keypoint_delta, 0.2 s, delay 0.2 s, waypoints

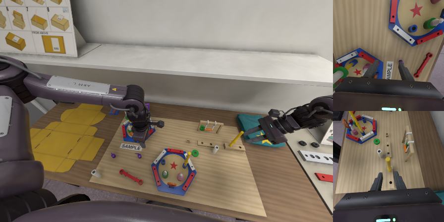R 393 479 277, -57 82 9, 16 0 99, 32. L -110 521 285, 0 100 0, -16 0 -99, 58. Base. Camera 621, 0 73 69, 100 0 0

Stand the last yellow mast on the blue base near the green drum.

R501500502500500501500500501 L500499498501501501501500501 B500500500
